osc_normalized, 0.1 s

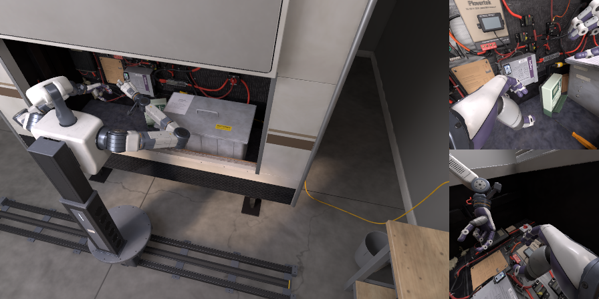R 548 18 465, 67 65 -36, -11 56 82, 53, tips 15 13 124, 24 81 125, 6 81 125, -10 40 66, -22 39 60. L 553 170 364, 18 -53 -83, -94 14 -30, 50, tips 15 -14 125, 23 -79 125, 7 -79 125, -10 -40 66, -21 -39 60. Base. Camera -727 -955 1536, 65 16 -74, 26 -97 2

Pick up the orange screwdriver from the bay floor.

[0.003, -0.002, -0.013, -0.072, -0.090, 0.030, -0.11, 0.000, 0.000, 0.000, 0.000, 0.000, 0.000, 0.000, 0.000, 0.000, 0.000, 0.000, 0.000, 0.000, 0.000, 0.000, -0.010, -0.083, -0.090, 0.057, 0.011, -0.106, -0.05, 0.000, 0.000, 0.000, 0.000, 0.000, 0.000, 0.000, 0.000, 0.000, 0.000, 0.000, 0.000, 0.000, 0.000, 0.000, 0.000, 0.000, 0.000]
